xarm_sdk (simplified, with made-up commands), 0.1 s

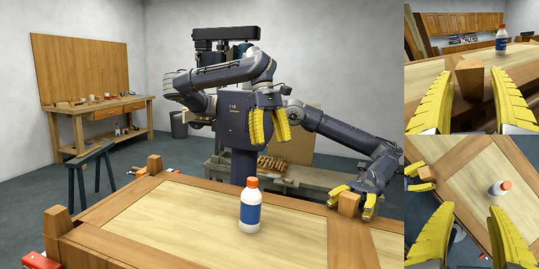R 609 187 1275, 31 26 -91, 64 -77 0, 70. L 579 424 1090, 90 -44 0, -44 -90 0, 78. Camera 1377 244 1502, -90 -33 -27, -35 94 2
right.set_servo_cartesian([609.2, 187.3, 1275.0, -179.9, -24.0, 39.8])
right.set_gripper_position(543)
left.set_servo_cartesian([578.8, 423.9, 1090.1, 151.7, -89.9, 2.1])
left.set_gripper_position(603)

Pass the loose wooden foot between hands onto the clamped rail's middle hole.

right.set_servo_cartesian([609.0, 187.5, 1275.1, -179.9, -24.0, 39.8])
right.set_gripper_position(540)
left.set_servo_cartesian([560.5, 433.0, 1094.4, 178.5, -89.8, -24.7])
left.set_gripper_position(600)
